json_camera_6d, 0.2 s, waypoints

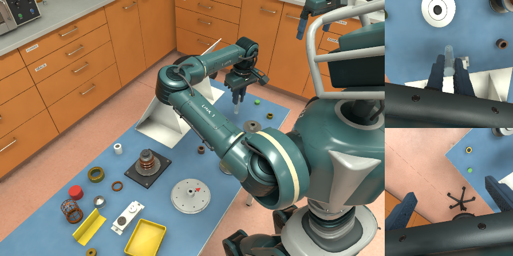R 418 -334 1000, 0 69 72, -88 34 -32, 110. L 167 -104 1055, -1 69 73, -84 39 -38, 15. Base. Camera 868, 0 -69 -72
{"right": {"position": [0.418, -0.334, 1.000], "rotation": [0.467, 0.638, -0.612, -0.884, 0.337, -0.323], "gripper": 0.110}, "left": {"position": [0.167, -0.104, 1.055], "rotation": [0.541, 0.614, -0.575, -0.841, 0.388, -0.377], "gripper": 0.015}, "base": [0.000, 0.000, 0.000]}

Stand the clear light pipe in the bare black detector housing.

{"right": {"position": [0.418, -0.334, 1.000], "rotation": [0.467, 0.638, -0.612, -0.884, 0.337, -0.323], "gripper": 0.110}, "left": {"position": [0.211, -0.100, 1.032], "rotation": [0.541, 0.610, -0.579, -0.841, 0.389, -0.376], "gripper": 0.010}, "base": [0.000, 0.000, 0.000]}
